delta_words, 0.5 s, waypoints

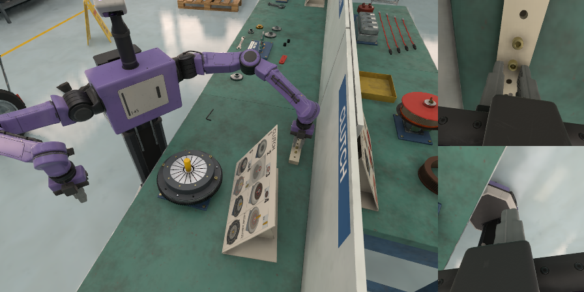R -468 716 456, 0 100 1, -91 0 -41, 0. L 356 887 843, 0 100 0, -94 0 35, 21. Base. Camera 927, -2 73 69, 100 2 0

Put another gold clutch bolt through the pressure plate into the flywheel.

R right 0 L down 5 tipaway 0 B500500500
